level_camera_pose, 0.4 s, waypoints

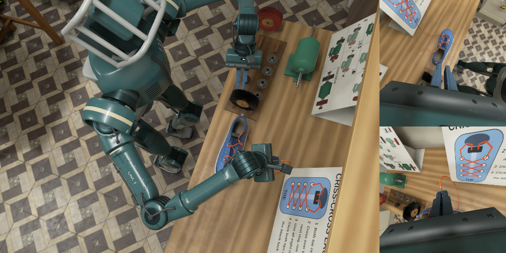R 182 978 209, 52 83 22, 4 23 -97, 3. L 85 945 470, -7 84 -53, -99 1 14, 8. Base. Camera 1252, -9 94 32, 100 10 0
R545745302552583522504523403003 L521736368493584447401501514008 B500500500

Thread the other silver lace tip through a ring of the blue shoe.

R540724301559576528563479425000 L521736368493584447401501514009
